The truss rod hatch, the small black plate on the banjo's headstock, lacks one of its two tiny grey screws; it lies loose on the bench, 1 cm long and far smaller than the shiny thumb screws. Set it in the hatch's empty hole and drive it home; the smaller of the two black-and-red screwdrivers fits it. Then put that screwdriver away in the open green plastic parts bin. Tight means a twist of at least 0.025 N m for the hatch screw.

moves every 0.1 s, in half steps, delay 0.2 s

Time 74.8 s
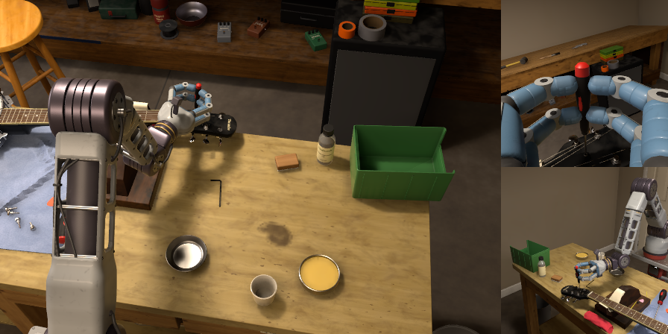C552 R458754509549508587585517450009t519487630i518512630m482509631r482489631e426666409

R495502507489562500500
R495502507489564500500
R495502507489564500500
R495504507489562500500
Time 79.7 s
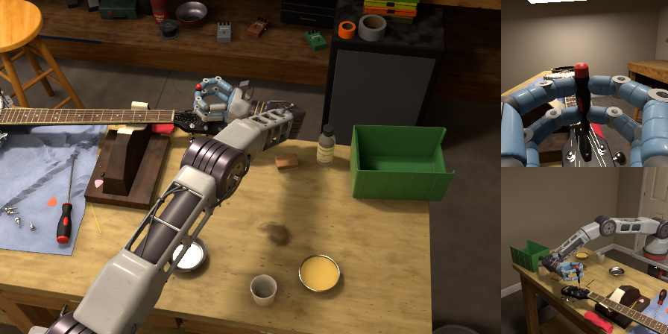C552 R456754507404481522521504598009t517486630i518511630m482509631r482489631e475721421

R498504499491542501500
R496504499489552500500
R495502496489558500500
R497504497487560499500t502517488i499474478m499478485r499525480
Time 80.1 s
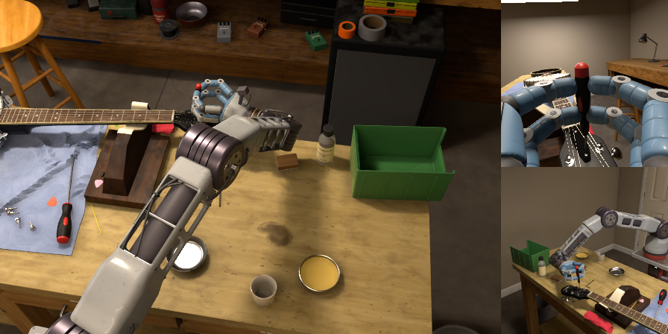C552 R456754508410482539538507592009t517486630i518511630m482509631r482489631e475708418

R494504498487562499500
R494502498487562499500
R494502500487560501500
R494502500489560502500
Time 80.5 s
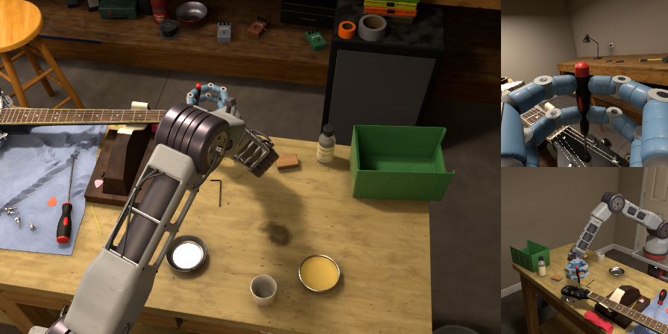C552 R456754509439487578577514562010t520486630i518512630m482509631r482489631e469687412

R494502500489562502500
R494502500487562501500
R495502502487562501500
R495504502489562502500
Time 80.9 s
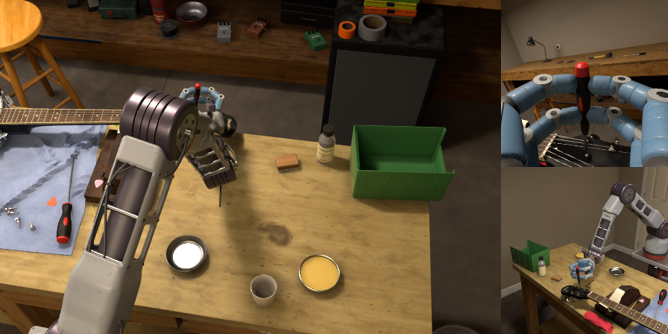C552 R456754509479494598596518522009t520486630i518512630m482509631r482490631e456674409

R495504502489562502500
R495502502489564502500
R495502502489564502500
R494502504489564502500
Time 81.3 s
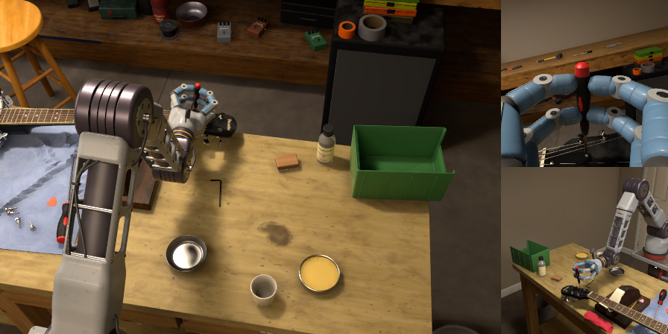C552 R457754510523503597596519477009t521486630i518512630m482509631r482489631e439667408

R494502504489564502500
R494502504490564503500
R496502505491564501500
R496502505489564500500
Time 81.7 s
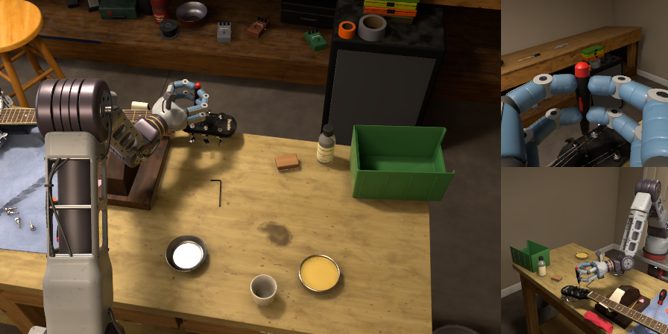C552 R458754509563511577576515436009t521486630i518511629m482509631r482490631e422666410

R495502507489562502500
R495502507490562503500
R498502506491564501500
R498502506489562500500
